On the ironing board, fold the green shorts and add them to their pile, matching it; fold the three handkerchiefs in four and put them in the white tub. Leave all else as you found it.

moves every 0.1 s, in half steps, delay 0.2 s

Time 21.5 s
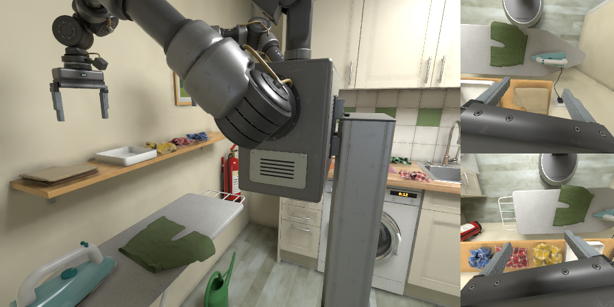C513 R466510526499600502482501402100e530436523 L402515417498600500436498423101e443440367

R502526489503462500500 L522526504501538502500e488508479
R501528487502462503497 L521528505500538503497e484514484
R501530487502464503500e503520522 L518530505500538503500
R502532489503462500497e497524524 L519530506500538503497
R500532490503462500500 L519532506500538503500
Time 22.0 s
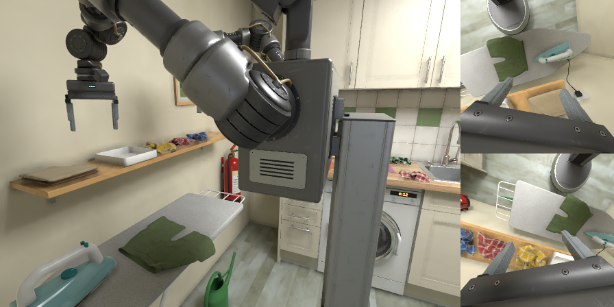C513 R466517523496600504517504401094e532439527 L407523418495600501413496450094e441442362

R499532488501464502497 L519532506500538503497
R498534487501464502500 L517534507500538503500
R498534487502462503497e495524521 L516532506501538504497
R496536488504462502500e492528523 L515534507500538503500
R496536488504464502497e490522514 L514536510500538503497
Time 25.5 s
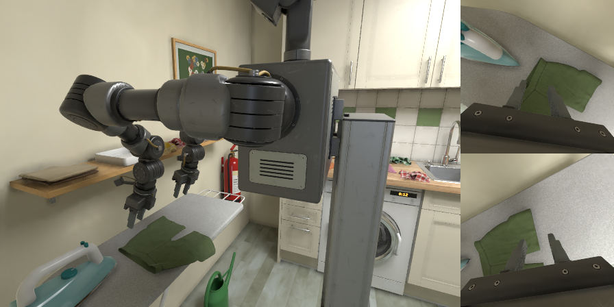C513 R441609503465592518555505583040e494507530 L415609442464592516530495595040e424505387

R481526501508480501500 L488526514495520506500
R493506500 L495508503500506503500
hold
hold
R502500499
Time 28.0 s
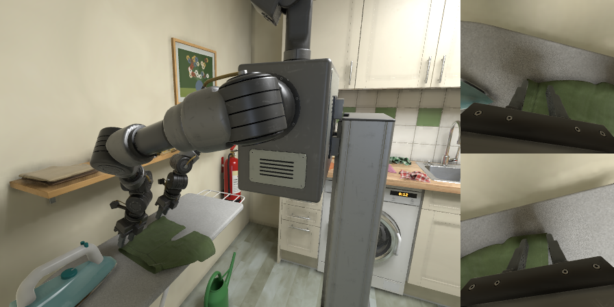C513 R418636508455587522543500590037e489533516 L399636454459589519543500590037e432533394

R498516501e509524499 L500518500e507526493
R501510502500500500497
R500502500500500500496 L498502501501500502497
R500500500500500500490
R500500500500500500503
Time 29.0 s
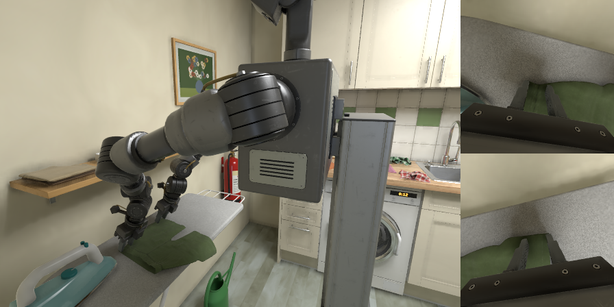C513 R417640507455587521543500590036e490537515 L399639455458589520543500590034e433537394

hold
hold
L500500500499498498497
hold
L500500500500500500500
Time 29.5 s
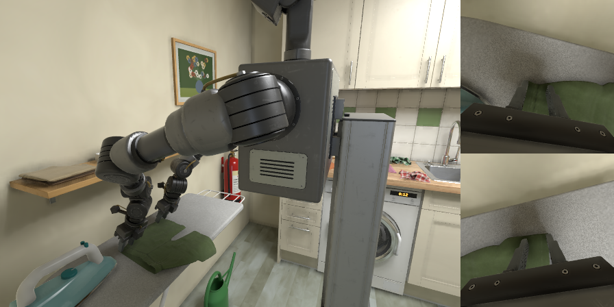C513 R417640508455587521543500590036e490537515 L399640455459589519543500590037e434537394

hold
hold
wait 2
R500502500 L500504500500500500503
R500504500 L500506500
R500504500 L502506499
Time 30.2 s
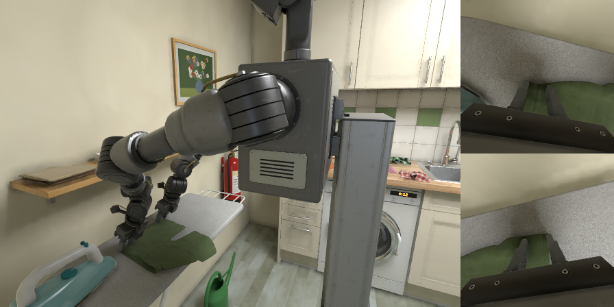C513 R417640508455587521543500590036e490537515 L399640455459589519543500590036e434537394

R500504500 L500506497500500500497
hold
hold
L500506500
hold
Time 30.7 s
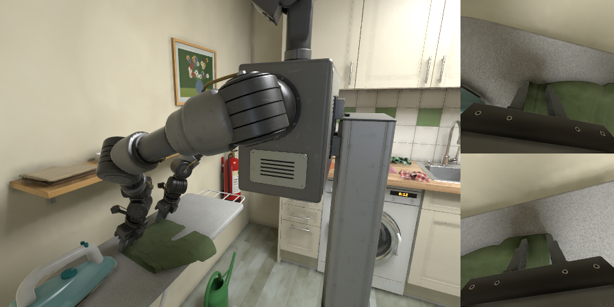C513 R417640508455586522543500590036e490537515 L399640455458589519543500590034e434538394

hold
R500504500500500500493 L500506500500500497496
hold
L501506502
L501506502500500500500
R499504498500500500496 L502506503500500500495
hold
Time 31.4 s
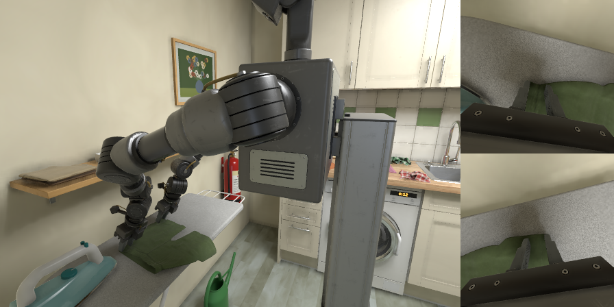C513 R417640508454586522543500590030e490537515 L398640454458589519543500590030e434538394

R498502497499500498494 L503504505502500499494
R497502495
R497502495500500500496 L502504506499500498495
R497502495 L503504508
R498502497500500500495 L503504508502500499495
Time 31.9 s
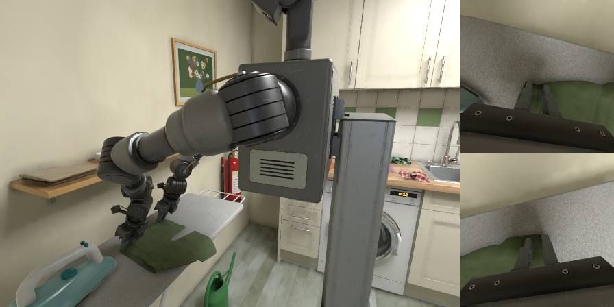C513 R417640507455586522543500590016e490537514 L399640455458589519543501590016e434538394

R497502495 L505504507
R495500493500500500494 L503504508500500500494
R494500492500500500494 L504502509500500500494
R495500493 L504502509
hold
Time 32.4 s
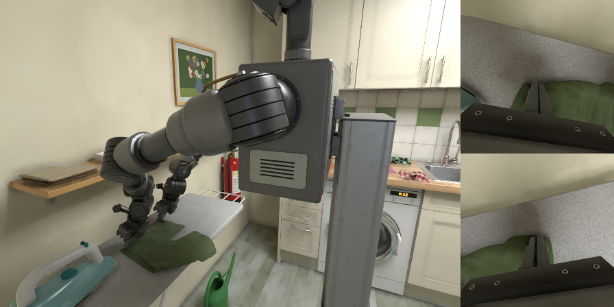C513 R416640505455586522543499590003e489538513 L400640457458589519543500590000e435538396

hold
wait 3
R500494500 L501494502
R500488500 L501484502
R498484501 L500480500
R500484500 L500480500
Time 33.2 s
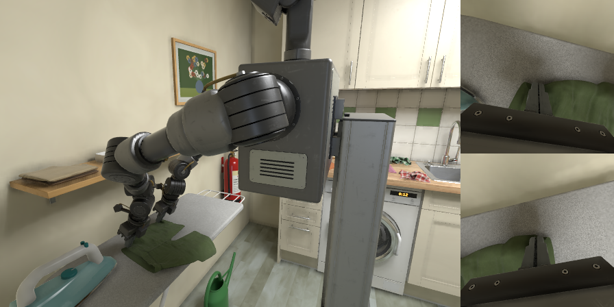C513 R416639505455586522543499590003e489537513 L400639458458589519543500590000e435537396

L500486500
R500496500
hold
hold
L498500494499502496520
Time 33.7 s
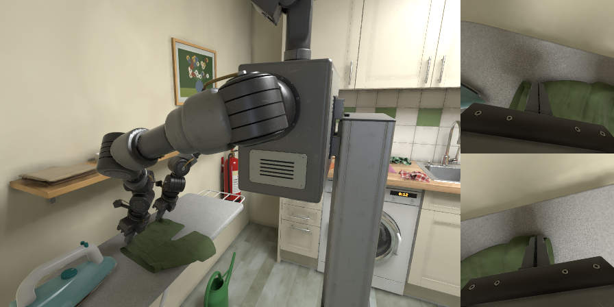C513 R416636505455586522543499590002e489535514 L400635458459589519543500590000e433535395

L497500490500502493540
L496500488500502490500
L497502490500502490540
L497502492500502493540
L497502495500502493500
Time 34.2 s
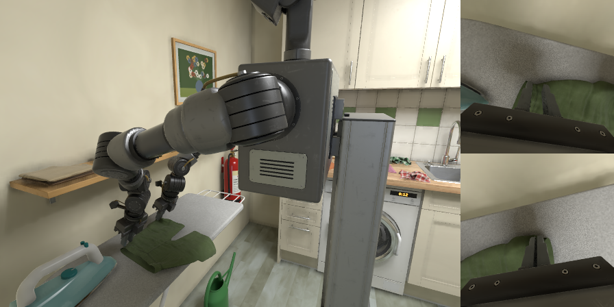C513 R416636505455586522543499590002e489535514 L399635455465591520544497590034e432534393

L498506497
L499510496
L500516497
L499518498
L500516500
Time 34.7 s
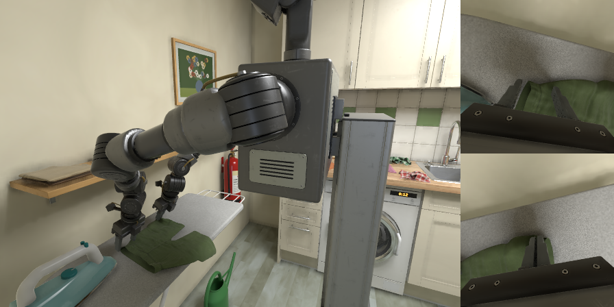C513 R416636505455586522543499590002e489535514 L399638454468592520545496589060e432535392

L500512500
hold
L502502499
hold
hold
L502502499499500498494
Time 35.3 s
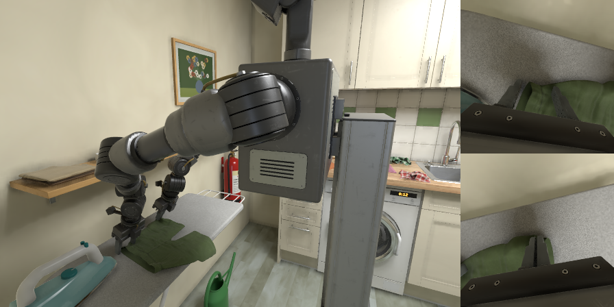C513 R416636505455586522543499590002e489535514 L399640454467592520545496589060e433537393

hold
hold
L501502502
L500502500500500500491
hold
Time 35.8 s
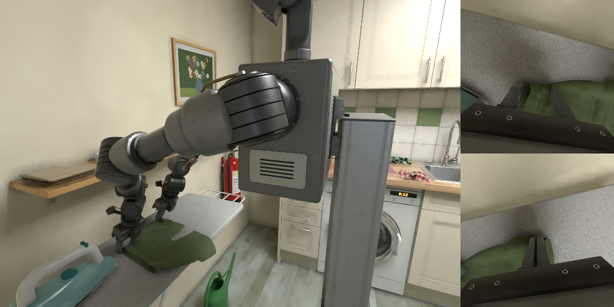C513 R416636505455586522543499590003e489535514 L399640454468593520545496589054e433537393

L500502500500500500503
hold
L499502498500500500492
hold
hold
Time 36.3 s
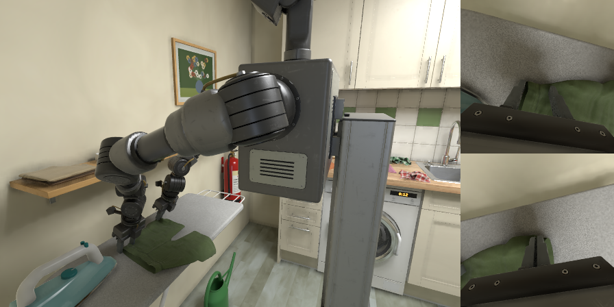C513 R416636505455586522543499590003e489535514 L399640455468593521545496589048e433538393

L500502500
L499502498498498501494
L500502500
hold
hold
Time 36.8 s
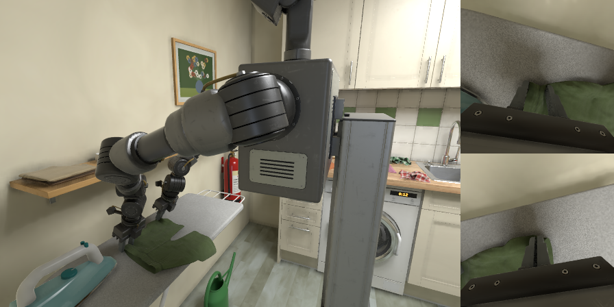C513 R416636505455586522543500590003e489535514 L399640455468592520544496590034e433538393

L499502498500500500494
hold
L499502498
L499502498498500501493
hold
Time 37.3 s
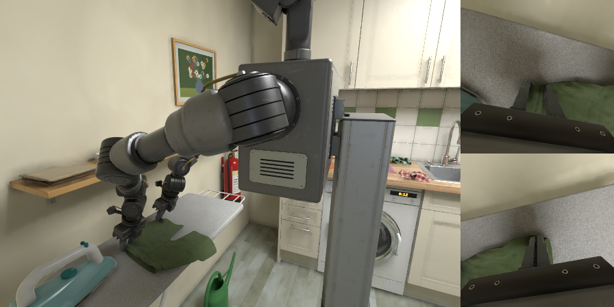C513 R416636505455586522543500590003e489535514 L399640455468592521544495590029e433538393

L499502498
L499502498499500498494
hold
hold
L499502498498500501500
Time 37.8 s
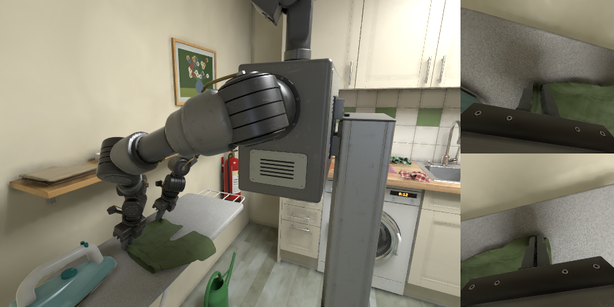C513 R416636505455586522543500590003e489535514 L399640455469593520544495590017e434538394

L499502498498500501493
hold
hold
hold
L496502498498500501494
L497502500498500501494
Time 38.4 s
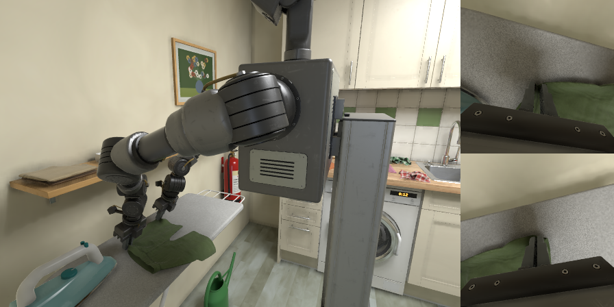C513 R416636505455586522543500590003e489535514 L400640456468593520544495590012e434538394

hold
hold
hold
hold
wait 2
R497502502 L496496501498498504500
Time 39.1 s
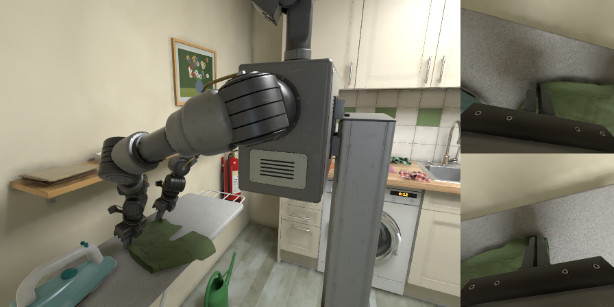C513 R416636505455586522543500590003e489535514 L400640456468593520545496589006e434538394

R496502501501500502500 L495488503497498507500
R494502502 L493486507497498507490
R494500502501500502500 L496488508497498507500
R492500503501500504500 L496492508499498506500
R491500504502500506500 L495496506501498504500
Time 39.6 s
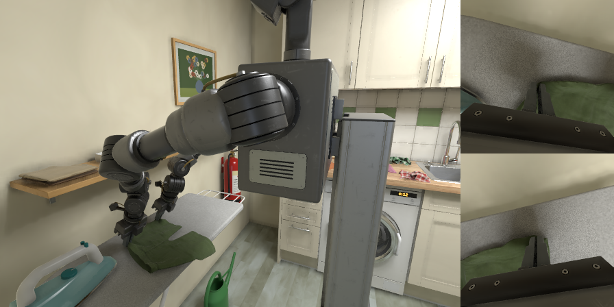C513 R415637505454586522543500590003e488536513 L399638457464592518544499590005e435536396

R486498505503500505500 L492498506502498506500
R483498504503500505500 L490500507502500506500
R483500507502500506500 L490500507502500503500
R481500508502500506500 L490500507502500503500
R478500511503500505500 L489498508503500505500
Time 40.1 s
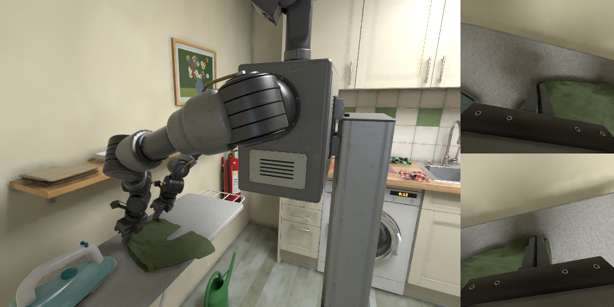C513 R411637506449583524543500590003e488537512 L397637459460590519543500590005e436537398

R475500510503500505500 L489498508502500506500
R474500511503500505500 L486500508501500504500
R474500511502500506500 L486500508502500503500
R483498510
hold
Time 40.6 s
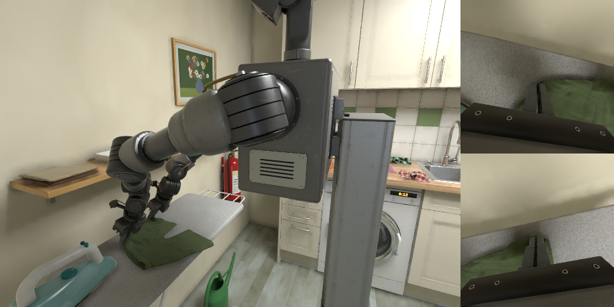C513 R404637509446580526543500590003e487539508 L393637461457588521543500590005e437538399

hold
R502500499
hold
hold
R511490492 L507490495501500502500
R523478484501500502500 L514480492
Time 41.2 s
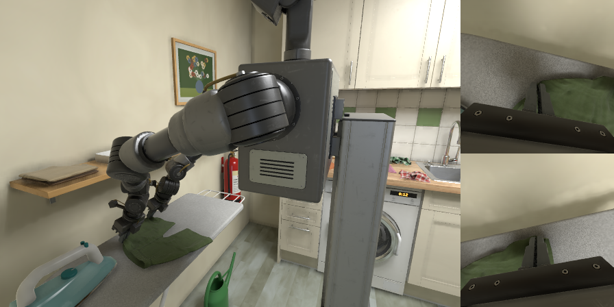C513 R404637510445580526543500590003e487540508 L393637461456587521543500590005e437538399

R531472481502500503500 L519476489501500504500
R534472479502500503500 L521476485
R534472479502500503500 L522476487502500503500
R533472477502500503500 L521480485
R534474476 L521480485501500502500e485478486
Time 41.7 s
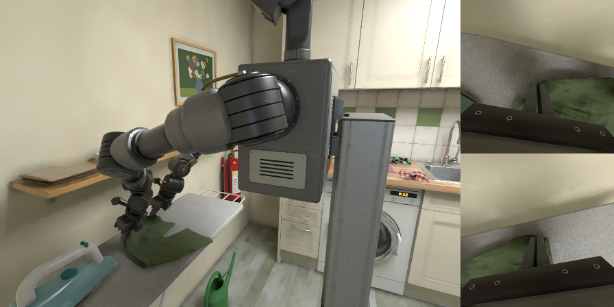C513 R410630505443578527543500590002e489533516 L397632459454586522543500590005e432533393

R537472476501500502500 L521478485500500503500
R540468474e504478517 L526478484500500503500
R542466473e503478515 L527478483
R544460472499500498500e505480514 L528476480501500502500
R546460468498500497500e505482514 L529476479
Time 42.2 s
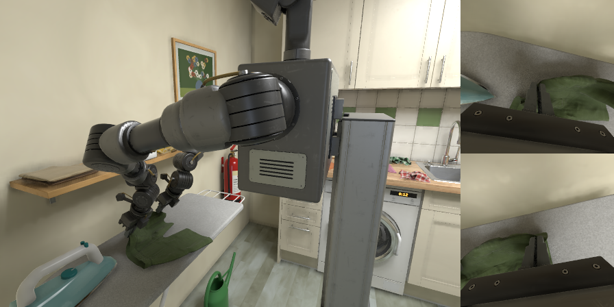C513 R421622499442576528543500590002e491528522 L404626455452585523543500590005e428528389

R547462469e501482509 L529476479
R547466469 L529480479
R549474468499502496500 L531486481
R549484468 L531492481501498502500
R549496468498500497500 L531498478
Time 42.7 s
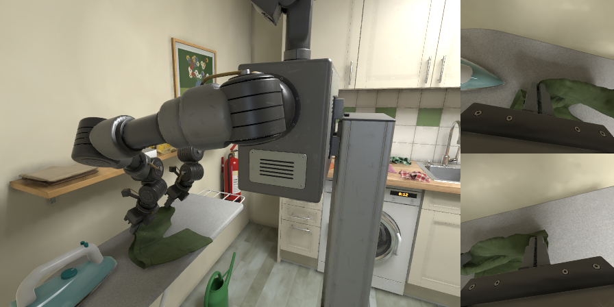C513 R433612491443578527543500590002e492524524 L412620450451584524543500590005e425524386

R550504467498500497500 L531502478500500500500
R552508466499500496500e480506468 L531504478
R551510464499500496500e467490457 L534506479
R550512467e460480447 L531508478
R550514467499500496500e460478440 L529510479
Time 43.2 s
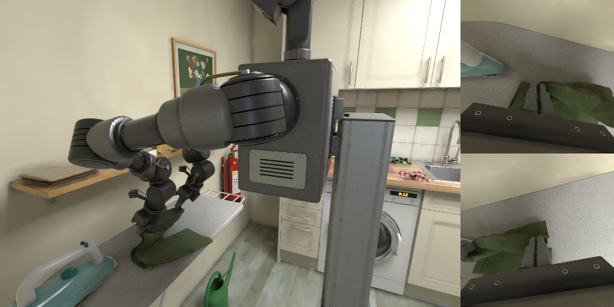C513 R447612482445580525543500590002e488525517 L420620444451584524543500590005e425526384

R547516469e463484438 L528510480
R542516473499502496500e469492439 L527510483
R540520474e470496440 L524512485
R537520476498500497500e478498442 L522514487
R535522477e481502442 L518514487
